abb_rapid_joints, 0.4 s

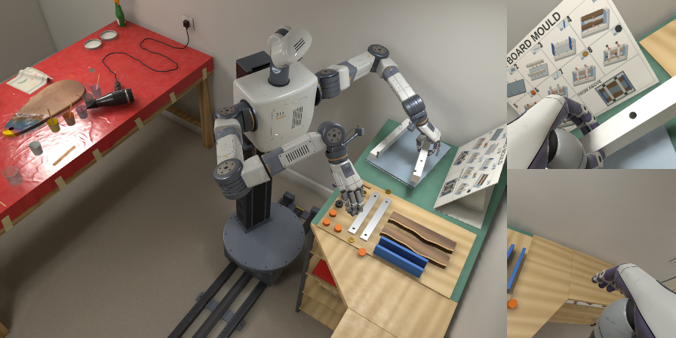R joints 103 30 -74 103 -109 98 -111, 551 -73 1222, 0 0 -100, 100 0 0, 96, tips 15 -12 123, 21 106 124, 4 106 125, -13 107 122, -28 104 102. L joints 111 106 -116 123 51 -66 58, 405 522 988, -1 0 -100, -83 -55 1, 24, tips 15 -28 124, 25 -67 125, 7 -68 125, -10 -43 56, -22 -41 51. Torso joints 733. Base. Camera 1120 -781 2296, -57 36 -74, 53 85 1
T_ROB_R: MoveAbsJ [103.0,30.0,-73.8,103.4,-109.3,98.0,-110.9], vmax, fine, tool0;
T_ROB_R: g_MoveTo 96.0;
T_ROB_R: Set_thumb [14.9,-12.0,123.1];
T_ROB_R: Set_index [21.1,105.6,124.2];
T_ROB_R: Set_middle [3.9,106.3,125.3];
T_ROB_R: Set_ring [-12.5,106.7,121.6];
T_ROB_R: Set_little [-28.1,104.4,102.2];
T_ROB_L: MoveAbsJ [110.5,106.1,-115.8,122.6,51.5,-66.5,58.5], vmax, fine, tool0;
T_ROB_L: g_MoveTo 23.9;
T_ROB_L: Set_thumb [15.1,-28.4,124.1];
T_ROB_L: Set_index [24.6,-66.9,125.2];
T_ROB_L: Set_middle [6.5,-67.7,124.9];
T_ROB_L: Set_ring [-10.5,-43.3,55.5];
T_ROB_L: Set_little [-21.9,-41.5,51.0];
Set_torso [733.1];
Set_base [0.0,0.0,0.0];

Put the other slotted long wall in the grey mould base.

T_ROB_R: MoveAbsJ [102.9,30.2,-73.8,103.7,-109.4,97.9,-110.9], vmax, fine, tool0;
T_ROB_L: MoveAbsJ [111.1,109.9,-114.1,106.1,71.6,-52.4,17.1], vmax, fine, tool0;
T_ROB_L: g_MoveTo 9.2;
T_ROB_L: Set_thumb [19.5,-60.5,111.1];
T_ROB_L: Set_index [21.8,-49.4,119.2];
T_ROB_L: Set_middle [6.1,-53.0,119.4];
T_ROB_L: Set_ring [-10.7,-43.6,55.2];
T_ROB_L: Set_little [-21.4,-41.4,51.0];
Set_torso [734.5];
